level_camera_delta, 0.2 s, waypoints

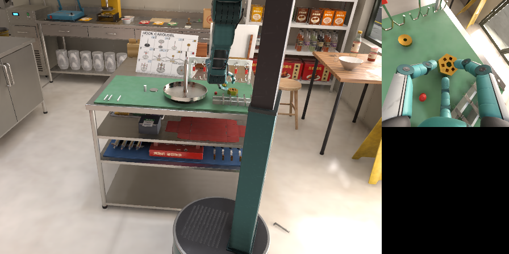R 253 682 1763, 63 73 28, 39 2 -92, 42, tips 0 -29 152, 26 15 153, -25 14 152. Base. Camera 1558, 2 49 87, 100 -4 0

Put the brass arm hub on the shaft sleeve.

R530499502485538567519t500489500i509505499m490506500 B500500500
